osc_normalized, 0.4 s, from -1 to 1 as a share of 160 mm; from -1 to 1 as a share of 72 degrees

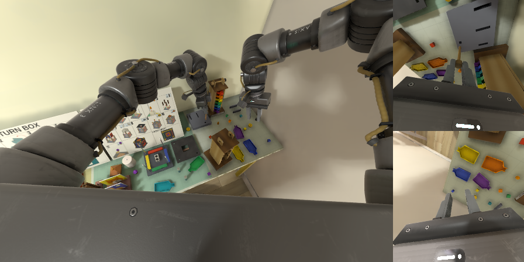R 505 -241 235, -20 -29 -94, 45 82 -35, 32. L 621 -26 140, -1 -26 -97, 100 -7 0, 17. Base. Camera 119 3 710, 53 3 -85, 5 -100 0

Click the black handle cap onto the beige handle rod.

[0.153, -0.115, -0.160, -0.052, -0.189, -0.364, 0.42, 0.000, 0.000, 0.000, 0.000, 0.000, 0.000, 1.00, 0.000, 0.000, 0.000]
